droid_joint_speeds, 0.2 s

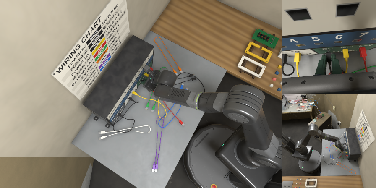R joints -19 48 77 -5 22 8, 725 152 829, 53 15 -84, 27 -96 0, 12. Torso joints 358. Base. Camera 436 434 1878, 23 -20 -95, -68 -73 -1

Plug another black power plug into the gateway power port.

[0.00, 0.05, -0.12, 0.02, 0.06, -0.03, 1.00, 0.000, 0.000, 0.000, 0.00]
